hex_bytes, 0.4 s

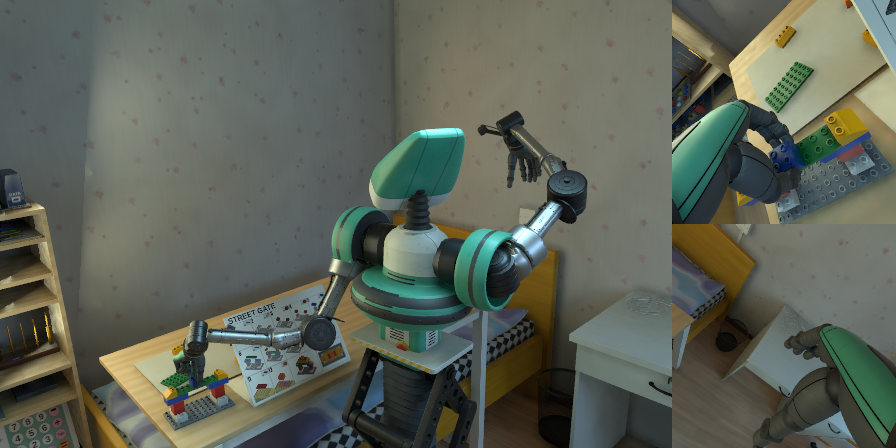R 571 371 1707, 0 100 0, 70 1 72, 96, tips 15 -12 123, 21 106 124, 4 106 125, -13 107 122, -28 104 102. L -454 868 1416, 0 100 1, 59 0 -81, 26, tips 15 -27 124, 23 -68 125, 6 -68 124, -10 -43 56, -22 -42 51. Base. Camera 971, -1 27 96, 100 4 0

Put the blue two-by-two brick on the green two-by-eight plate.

8008008008008008000008008008008008008008008008008008008008008008008018007B9800800800ADB7F48EE83780E77481D7FF78381F800800800800800800800800800
